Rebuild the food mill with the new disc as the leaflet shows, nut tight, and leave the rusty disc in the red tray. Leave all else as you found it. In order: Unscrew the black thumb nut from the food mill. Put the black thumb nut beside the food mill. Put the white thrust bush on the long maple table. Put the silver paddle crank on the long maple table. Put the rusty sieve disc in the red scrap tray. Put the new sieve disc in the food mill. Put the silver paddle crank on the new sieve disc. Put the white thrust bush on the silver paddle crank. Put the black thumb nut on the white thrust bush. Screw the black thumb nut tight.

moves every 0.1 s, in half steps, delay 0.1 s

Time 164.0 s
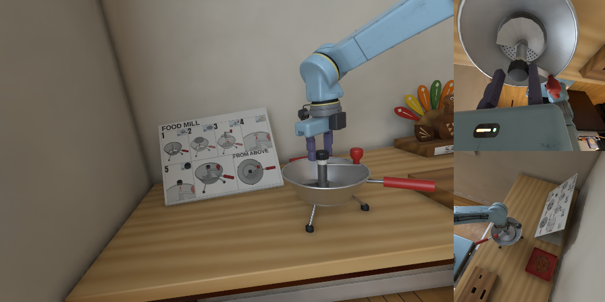C515 R558545369500600500591500541043e607475307

R501498508500464500500e509502513
R499498510500454500500
R497498508500456500500
R494500502498472500500
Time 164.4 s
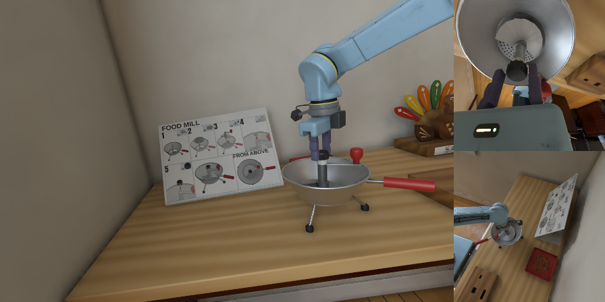C515 R558545371500600501577499564043e608475309

R496500498498490500478
R498500498500498500500
hold
hold
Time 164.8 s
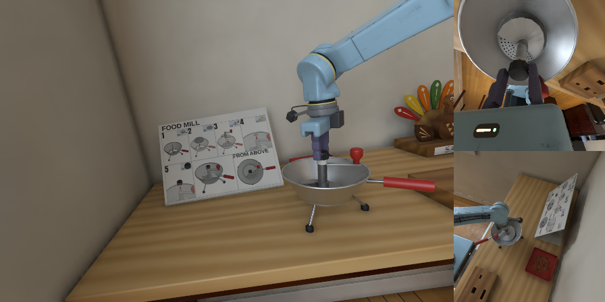C515 R557545371500600500571500570032e608476310

hold
hold
hold
R500504500500506500500
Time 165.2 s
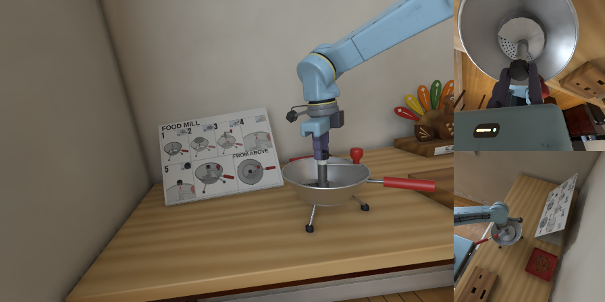C515 R557545371500600500571500570031e608475310

R502508500500514500500
R502510498500522500500
R502510498500526500500
R502510498500526498500
